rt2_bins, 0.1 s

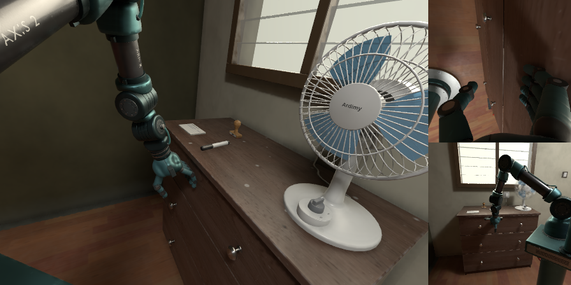R 571 -40 76, 27 -27 -92, 66 -65 38, 84, tips 0 -53 145, 35 50 147, 12 50 147, -12 49 147, -35 49 147. Camera 25 -274 513, 90 20 -39, 26 -96 12

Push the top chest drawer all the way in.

0 125 130 129 128 128 128 63 128 128 128 128 128 128 128 128 128 128 128 128 128 128 128
